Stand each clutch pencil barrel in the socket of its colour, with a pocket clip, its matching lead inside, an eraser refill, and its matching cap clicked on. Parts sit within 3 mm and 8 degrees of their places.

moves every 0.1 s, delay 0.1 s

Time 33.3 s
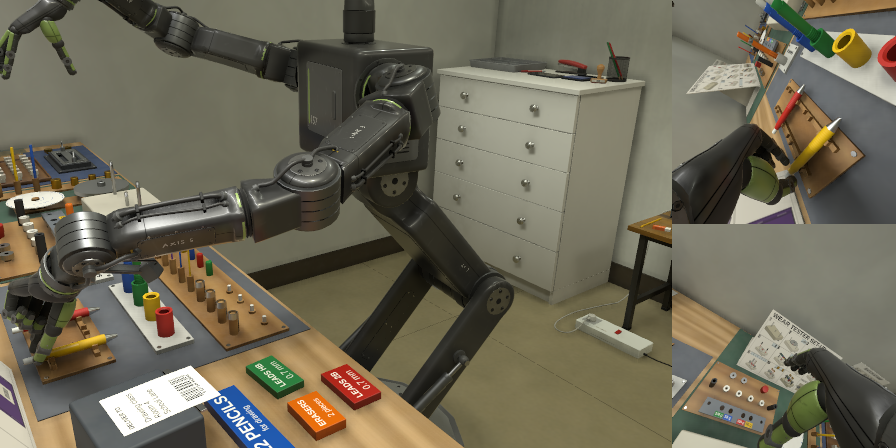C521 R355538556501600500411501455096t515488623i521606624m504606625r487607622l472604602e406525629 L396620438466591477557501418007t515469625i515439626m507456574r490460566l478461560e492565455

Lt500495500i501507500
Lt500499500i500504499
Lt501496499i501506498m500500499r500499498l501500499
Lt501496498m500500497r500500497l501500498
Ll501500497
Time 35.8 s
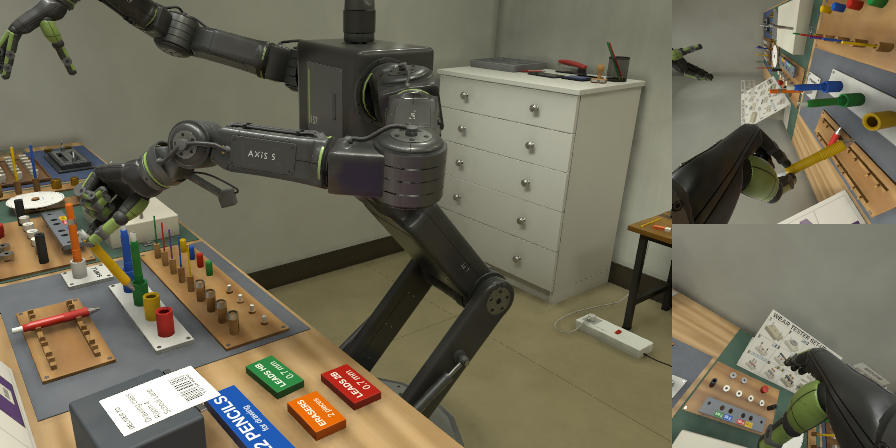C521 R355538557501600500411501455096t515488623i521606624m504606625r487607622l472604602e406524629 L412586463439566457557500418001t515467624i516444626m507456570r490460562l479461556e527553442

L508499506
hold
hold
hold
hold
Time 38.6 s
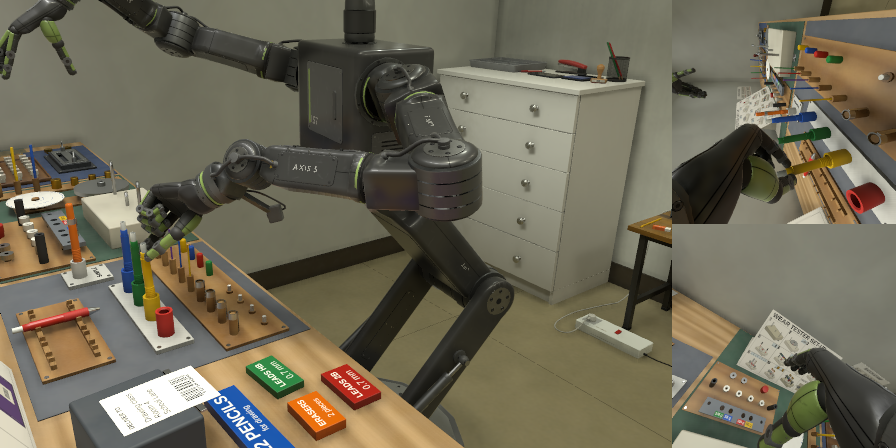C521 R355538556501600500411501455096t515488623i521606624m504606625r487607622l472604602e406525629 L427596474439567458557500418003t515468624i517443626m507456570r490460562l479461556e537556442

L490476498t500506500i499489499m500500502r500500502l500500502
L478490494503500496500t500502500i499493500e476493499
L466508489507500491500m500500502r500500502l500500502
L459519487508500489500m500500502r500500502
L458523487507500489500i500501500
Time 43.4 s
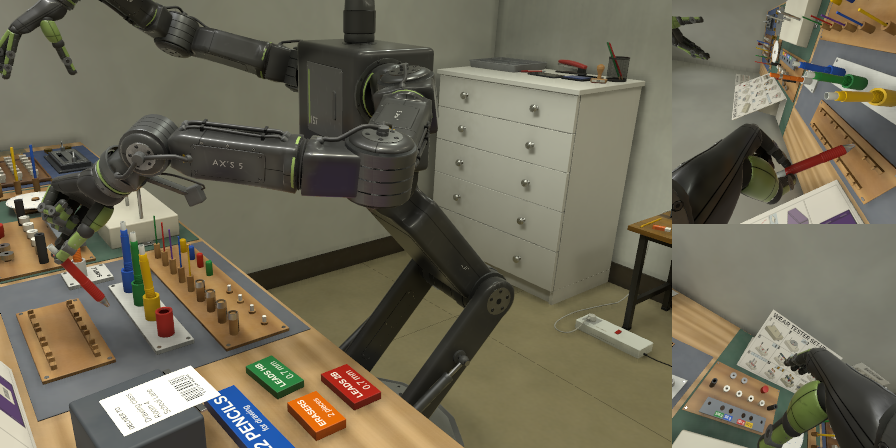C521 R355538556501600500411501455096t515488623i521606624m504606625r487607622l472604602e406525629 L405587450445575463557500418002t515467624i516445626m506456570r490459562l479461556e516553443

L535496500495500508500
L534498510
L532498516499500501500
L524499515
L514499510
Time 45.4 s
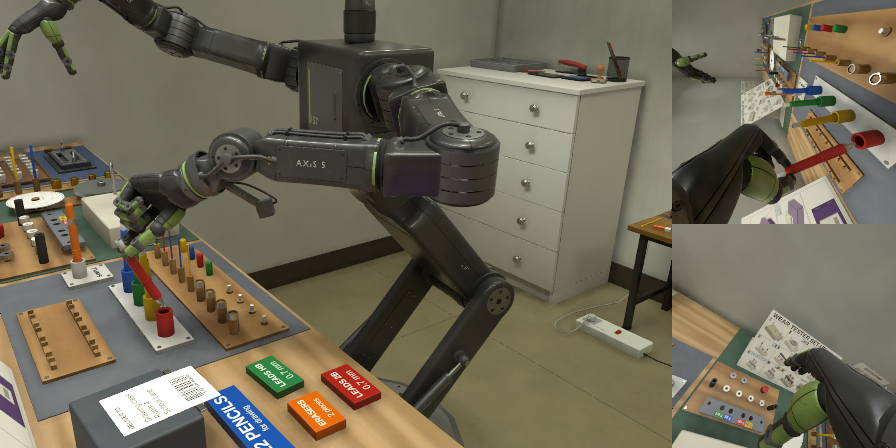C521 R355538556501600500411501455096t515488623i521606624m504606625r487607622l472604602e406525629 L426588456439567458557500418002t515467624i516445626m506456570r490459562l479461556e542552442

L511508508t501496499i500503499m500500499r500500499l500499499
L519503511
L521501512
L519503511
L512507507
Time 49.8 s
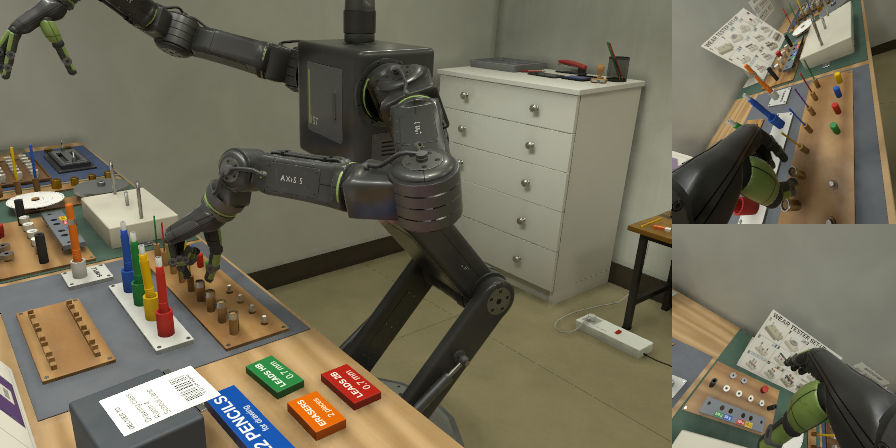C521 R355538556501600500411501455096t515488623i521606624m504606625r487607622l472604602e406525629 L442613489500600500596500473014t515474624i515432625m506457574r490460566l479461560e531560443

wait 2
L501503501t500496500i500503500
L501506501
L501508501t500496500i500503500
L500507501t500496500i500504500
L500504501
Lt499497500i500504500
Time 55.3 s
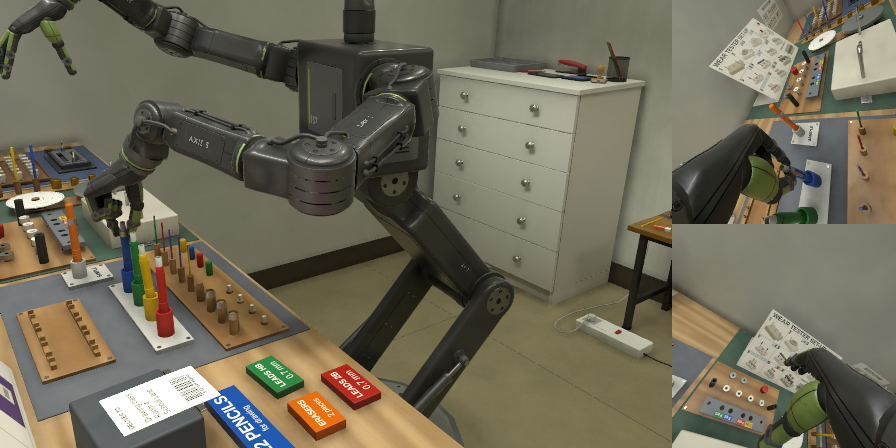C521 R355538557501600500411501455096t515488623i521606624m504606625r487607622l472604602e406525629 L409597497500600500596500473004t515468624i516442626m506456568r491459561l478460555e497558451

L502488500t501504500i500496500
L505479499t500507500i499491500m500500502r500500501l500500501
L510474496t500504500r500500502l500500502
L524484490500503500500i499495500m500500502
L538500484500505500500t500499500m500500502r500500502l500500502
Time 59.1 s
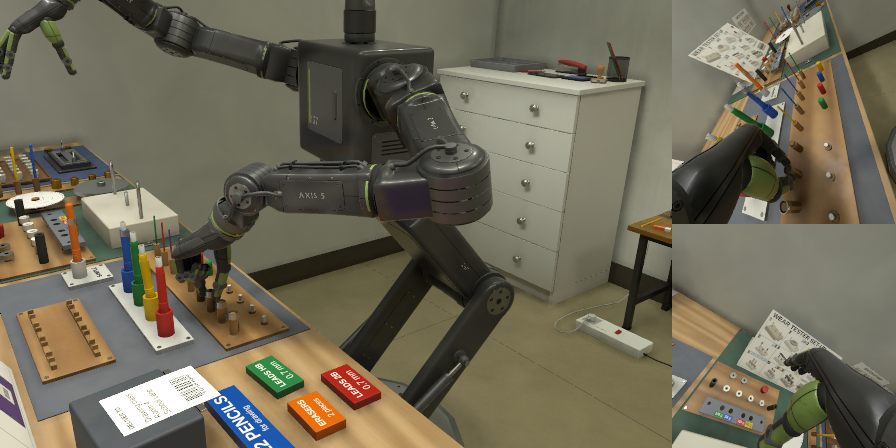C521 R355538556501600500411501455096t515488623i521606624m504606625r487607622l472604602e406525629 L448617480499600500590501457004t515468625i516441627m507456574r490460566l479461559e541558443

Lt500493499i501507498l500500497
L501499501m500500497r500500497
L501494501t501494499m500500497r500499498l500499498
L501488501
L500478501
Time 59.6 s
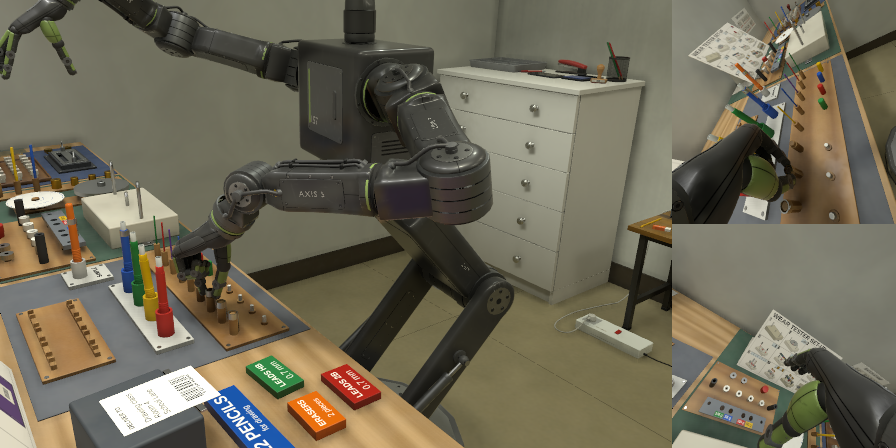C521 R355538556501600500411501455096t515488623i521606624m504606625r487607622l472604602e406525629 L448616480499600500590500457003t514467625i516442626m507456570r490460562l478460556e541558443

L499469501
L493461502
L485459504
L472463507
L462470508
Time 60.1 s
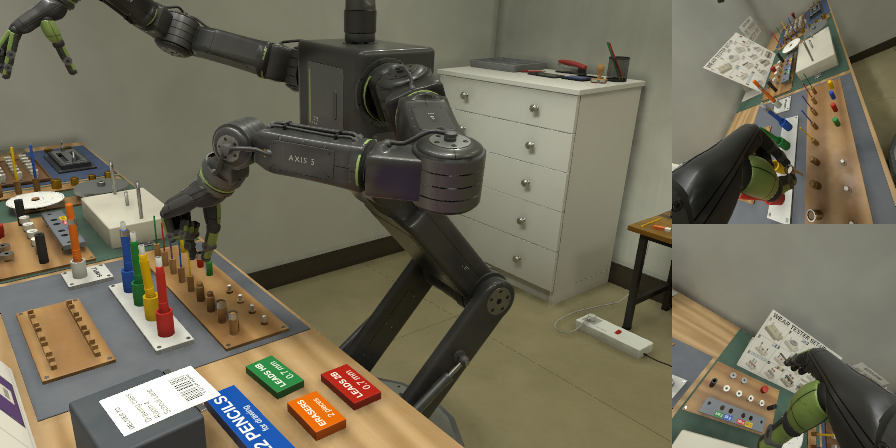C521 R355538556501600500411501455096t515488623i521606624m504606625r487607622l472604602e406525629 L444598481499600500590501457003t515467625i516442626m507456569r490459562l478460555e537554442

L457476509
L457480509e454496506
L461485509
L468491507
L481500505
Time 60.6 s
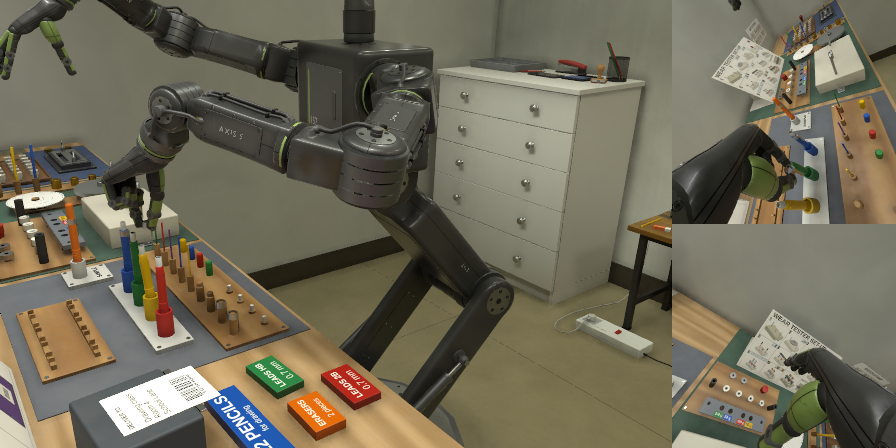C521 R355538556501600500411501455096t515488623i521606624m504606625r487607622l472604602e406525629 L421588485500600500590500457003t515467625i516442626m507456569r490459562l478460555e513553444

L492507502
L499506500
hold
hold
hold
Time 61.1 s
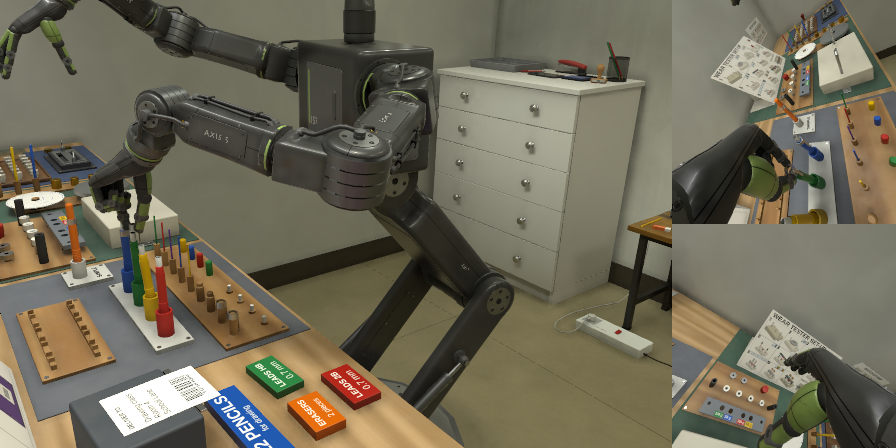C521 R355538557501600500411501455096t515488623i521606624m504606625r487607622l472604602e406525629 L418590485499600500590500457003t515467625i516442626m507456569r490459562l478460555e508554445

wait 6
L502499500
hold
hold
hold
L500501500
L499503499
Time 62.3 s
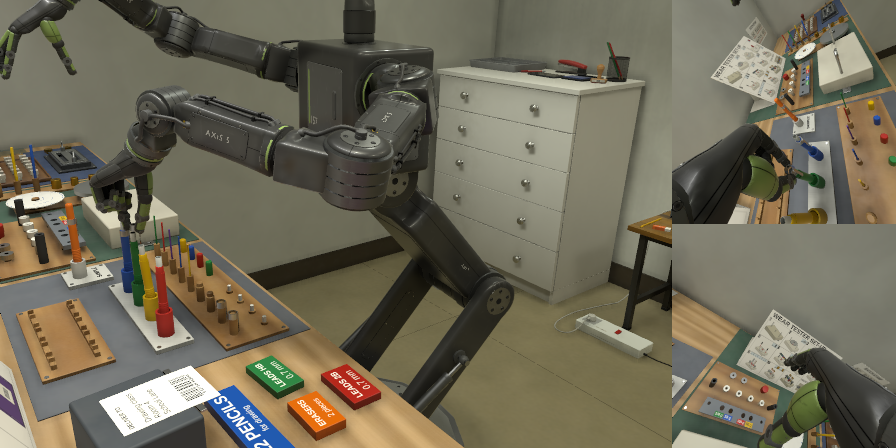C521 R355538557501600500411501455096t515488623i521606624m504606625r487607622l472604602e406525629 L418590485499600500590500457003t515467625i516442626m507456569r490459562l478460555e509554445

L500505499
L501507500
L501509501
L501510501
L501509501
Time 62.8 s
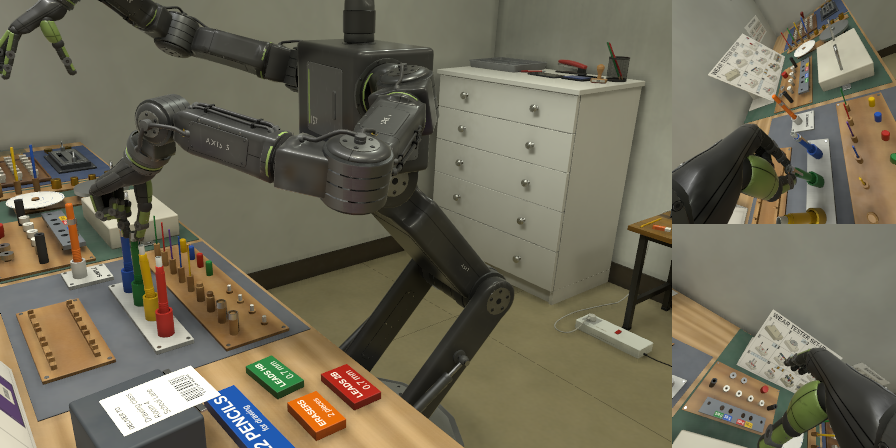C521 R355538557501600500411501455096t515488623i521606624m504606625r487607622l472604602e406525629 L417593485500600500590500457003t515467625i516442626m507456569r490459562l478460555e509556445

L501508500
L501504500
hold
hold
hold
hold
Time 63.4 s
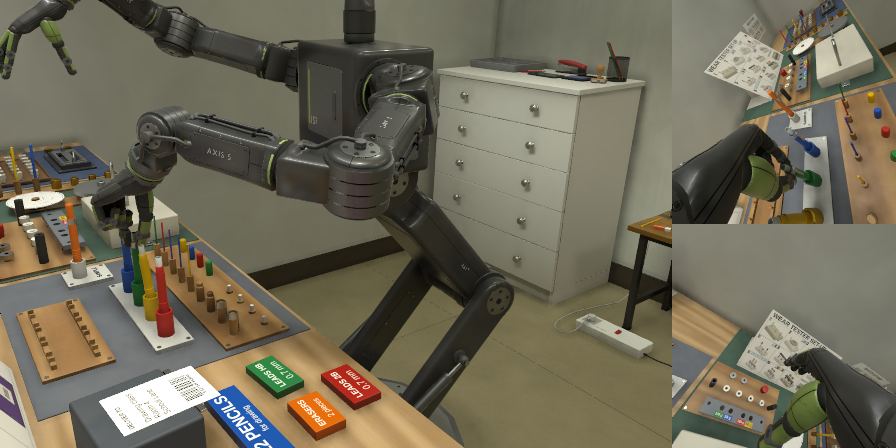C521 R355538557501600500411501455096t515488623i521606624m504606625r487607622l472604602e406525629 L418597485499600500590500457003t515467625i516442626m507456569r490459562l478460555e509557446

hold
Lt500497499i500503499
L501497501t500501500i500501500
L501492501t500502500i500498500
L502486500t500504500i499496500
L508479498t500508499i499489499m500500501r500500501l500500501
L517476494t500506499i499491499m500500502r500500502l500500502
L532489489t500502500i500495500m500501503
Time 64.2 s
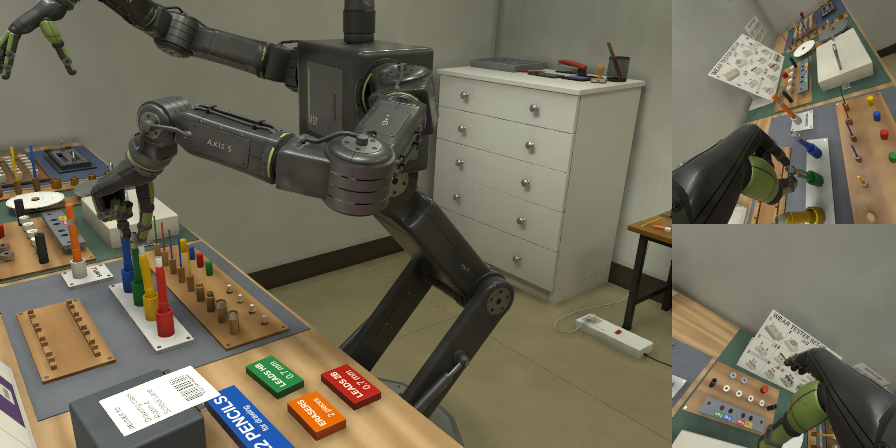C521 R355538557501600500411501455096t515488623i521606624m504606625r487607622l472604602e406525629 L419592485499600500590500457010t515472625i515437626m507456569r490459562l478460556e510555445

L544507483m500501503r500500502
L550517481i500501500m500500502r500500502l500500501
L549519481t500499500m500499502r500500502
L548521482
L545524483l501501501
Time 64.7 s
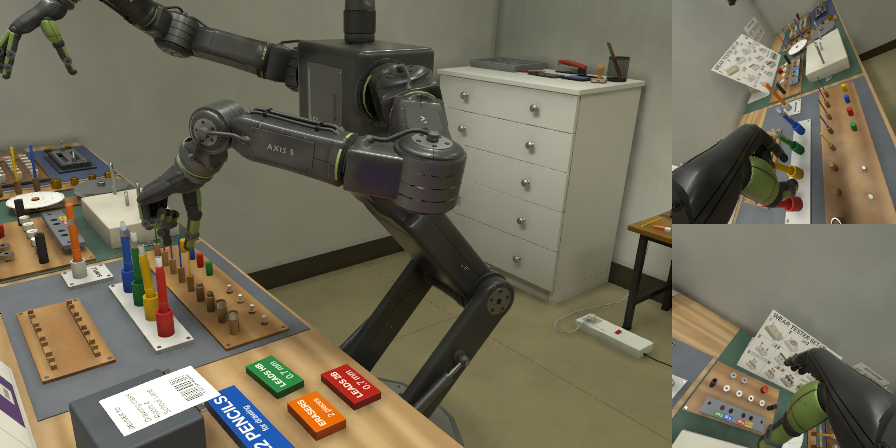C521 R355538556501600500411501455096t515488623i521606624m504606625r487607622l472604602e406525629 L441595476499600500590501457014t515474625i515433626m507457573r490460565l478460558e534554442

L532531489
L516536495
L505530498l500501501
L501520500
L500508501
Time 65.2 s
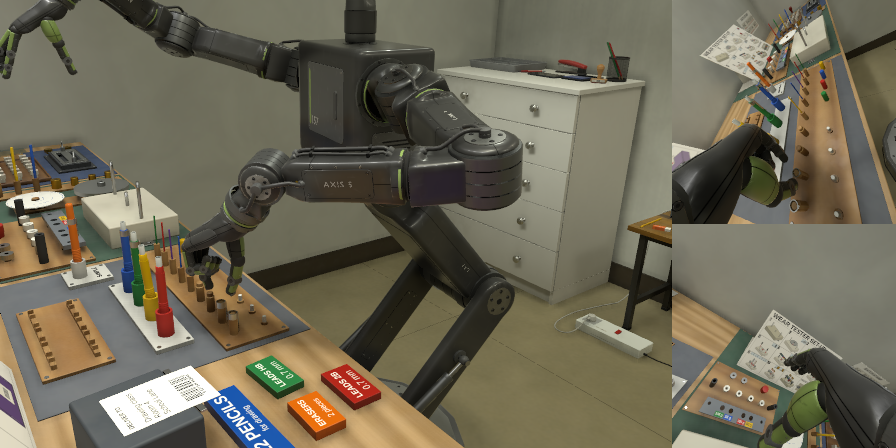C521 R355538556501600500411501455096t515488623i521606624m504606625r487607622l472604602e406525628 L455611471499600500590501457014t515474625i515433626m507456574r490460566l479461559e550554443

L501501501
hold
hold
hold
hold
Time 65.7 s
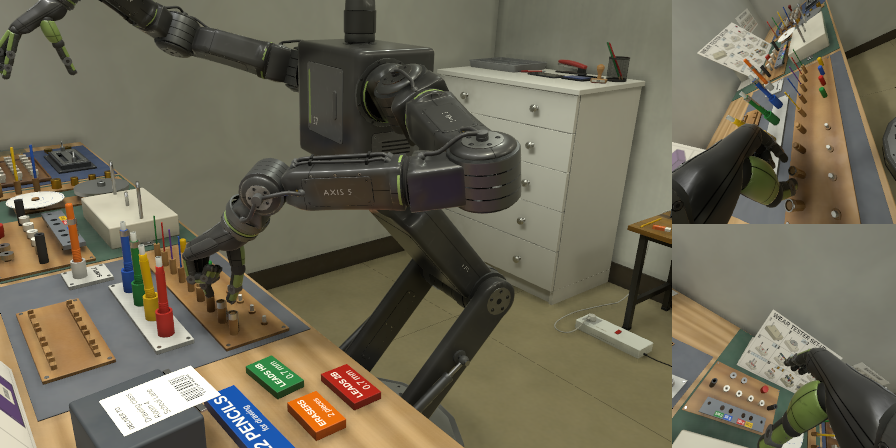C521 R355538556501600500411501455096t515488623i521606624m504606625r487607622l472604602e406525629 L455613471499600500590501457014t515474625i515433626m507456574r490460566l478461560e550554443

hold
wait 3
L500503501t500494500i500506500
L500507502e498498499
L500509502t500494500i500506500e497499499
L500507501t500494500i501506500
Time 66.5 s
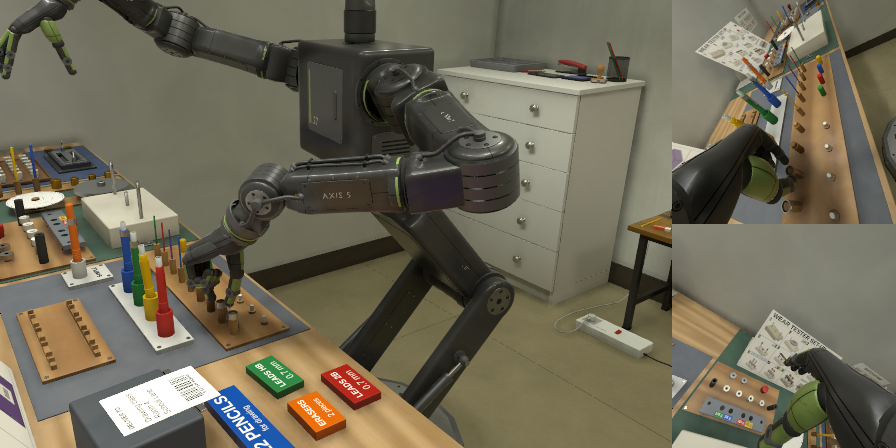C521 R355538556501600500411501455096t515488623i521606624m504606625r487607622l472604602e406525628 L455615471499600500590501457007t515469625i515438626m507456574r490460566l478461560e549554443

Lt500495500i501506500
Lt500498499i500503499
Lt501494498i501506498m499500499r500500499l501499499
L500500501m500500497r500500497l501499498
Lt501493498l501500497
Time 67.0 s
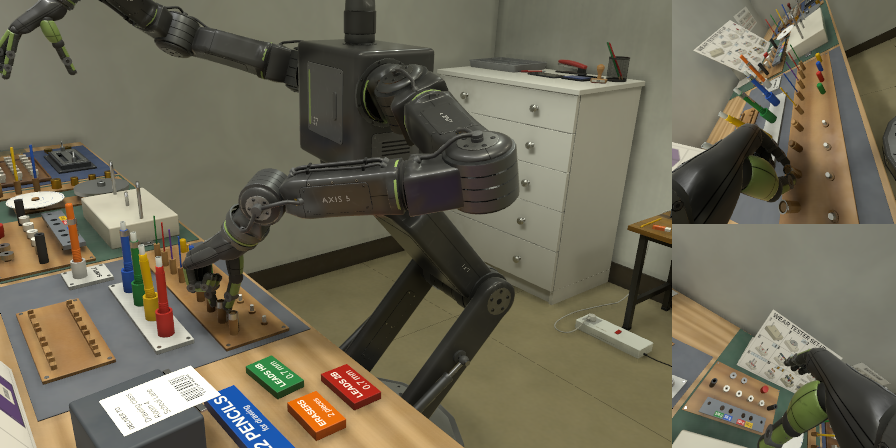C521 R355538556501600500411501455096t515488623i521606624m504606625r487607622l472604602e406525628 L455617471499600500590501457003t514467625i516441626m506456573r490460565l479461559e549554443

L501498501m500500497r500500497l500500497
L501492501
L500485501m500500498r500499498
L501473502
L499462502
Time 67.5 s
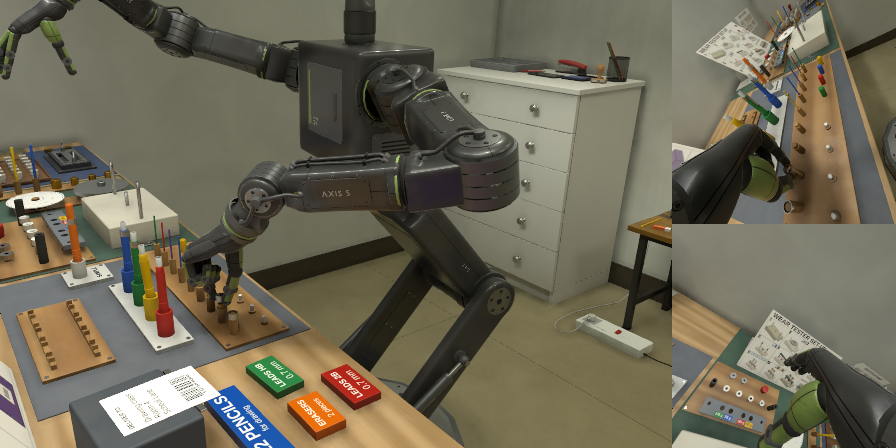C521 R355538556501600500411501455096t515488623i521606624m504606625r487607622l472604602e406525628 L455613471499600500590501457003t515466624i516441626m506456570r490459561l479461556e549554443

L487456502
L473457503
L460463504
L453470505
L454478505
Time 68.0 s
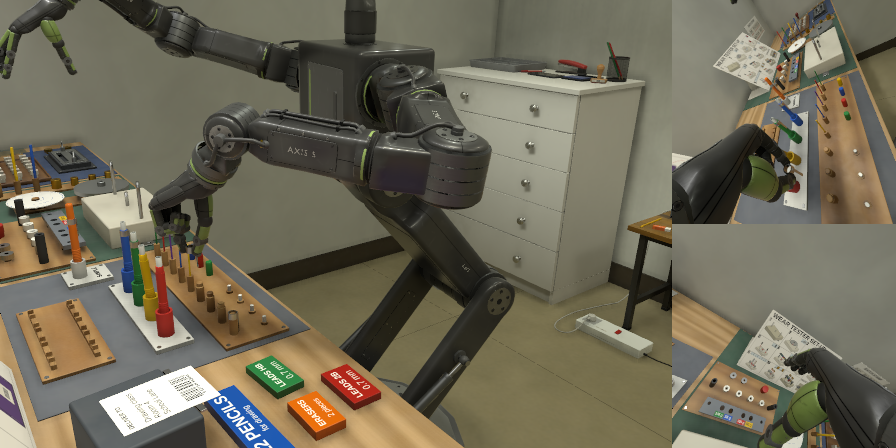C521 R355538556501600500411501455096t515488623i521606624m504606625r487607622l472604602e406525628 L441592472500600500590500457003t515466624i516441626m507456569r490459561l479461556e538552442

L459484504
L475496503
L489506502
L498507501
hold
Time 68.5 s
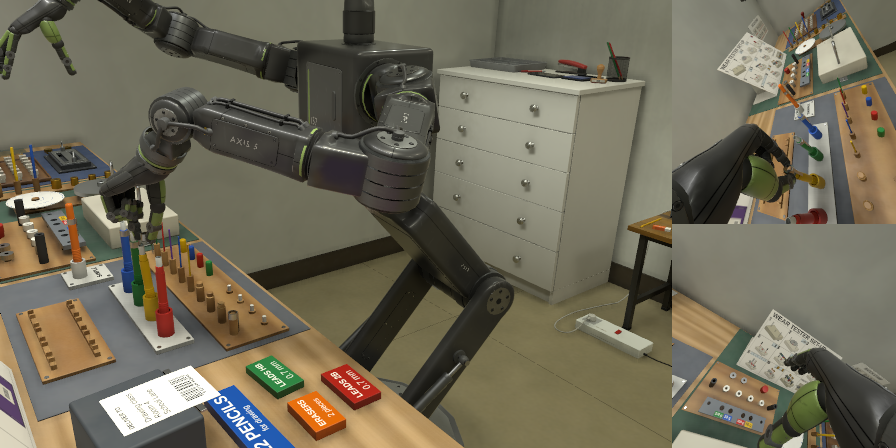C521 R355538557501600500411501455096t515488623i521606624m504606625r487607622l472604602e406525629 L426590473500600500590500457003t515466624i516441626m507456569r490459561l479461556e520554443

hold
hold
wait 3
L500499499
L498499498t502494499i501506498m500500499l500499499
L497500497
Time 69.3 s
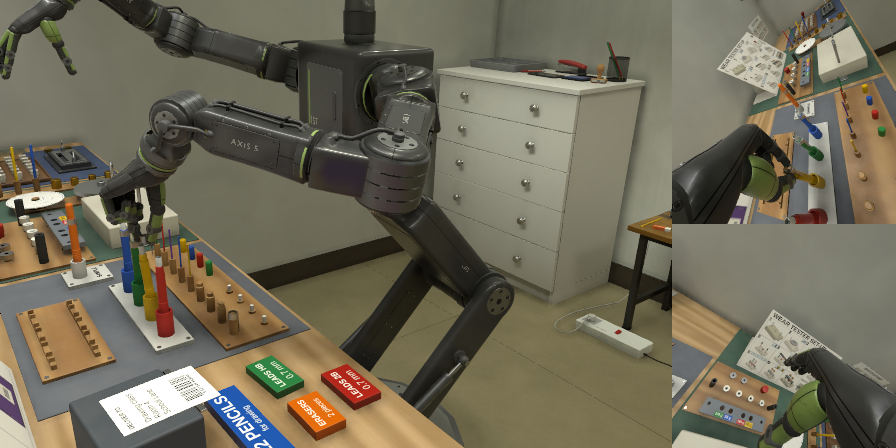C521 R355538556501600500411501455096t515488623i521606624m504606625r487607622l472604602e406525629 L426590473499600500590500457003t515466624i516441626m507456569r490459561l479461556e520554443

L498501498
L499503499
L500504500
L502506502e500499500
L503508503
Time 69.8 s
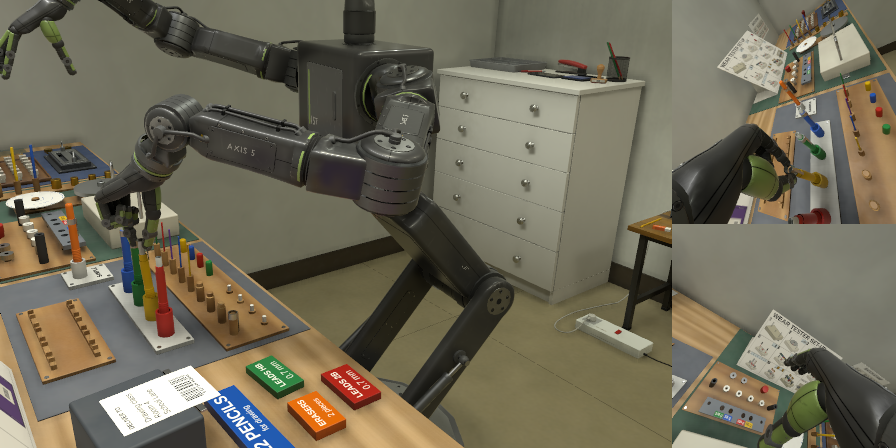C521 R355538556501600500411501455096t515488623i521606624m504606625r487607622l472604602e406525629 L425591471499600500590500457003t516467625i516441626m507456568r490459561l478460555e519555443

L503508502
L503508502
L502507502
L502506502
L502503502
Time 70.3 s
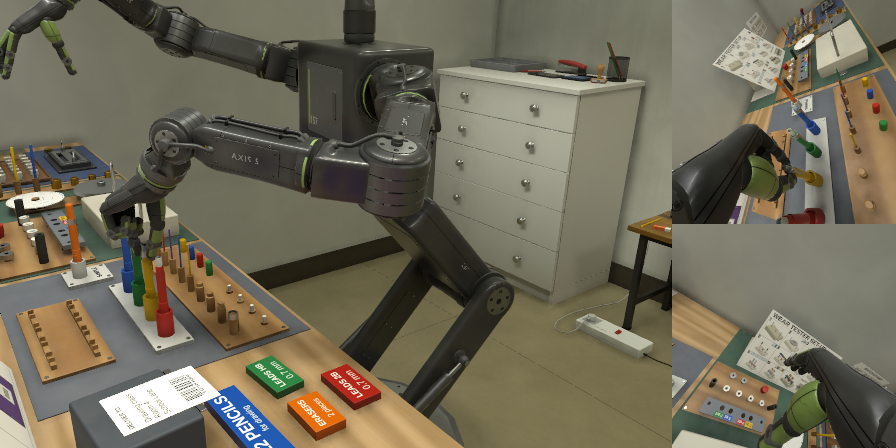C521 R355538556501600500411501455096t515488623i521606624m504606625r487607622l472604602e406525629 L426596472500600500590500457003t516467625i516441626m507456568r490459561l478460555e520556443

hold
hold
hold
Lt500497499i500503499
L500497500t500501500i500501500
L500492500t500502500i500498500
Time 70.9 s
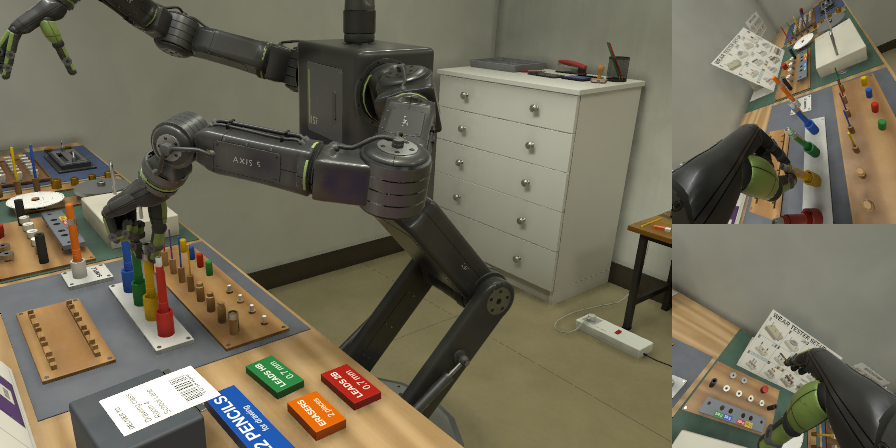C521 R355538556501600500411501455096t515488623i521606624m504606625r487607622l472604602e406525629 L426597473499600500590500457003t516467625i516441626m507456568r490459561l478460555e521556443

L501486501t500504500i500496500
L503474501t500507500i499492500m500500502r500500501l500500501
L507467499t500505500i499493500r500501503l500501502
L522483494m500500502l501502503
L538505489i500499500m500500502r500501503l501501503
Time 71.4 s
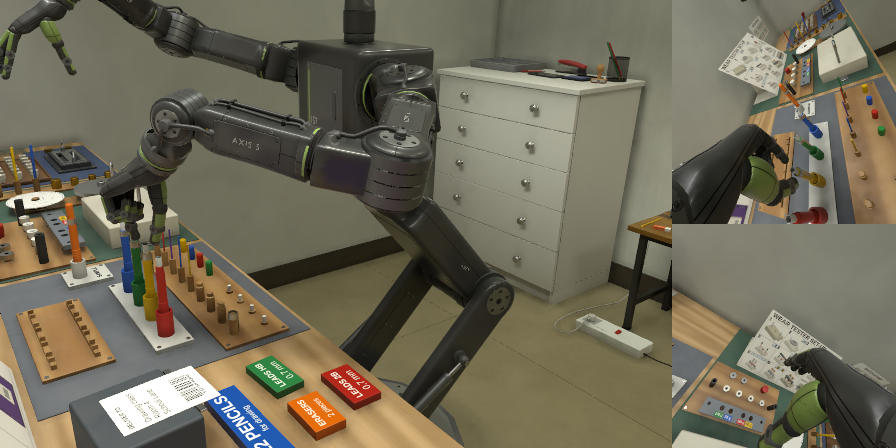C521 R355538556501600500411501455096t515488623i521606624m504606625r487607622l472604602e406525629 L427588472499600500590500457014t515474625i515434626m507456570r490459562l478460556e521553442

L546522486m500500502
L544529487m499500502r500500502
L542533487t500499500m499500502l500500501
L541533488
L536531490m500500502
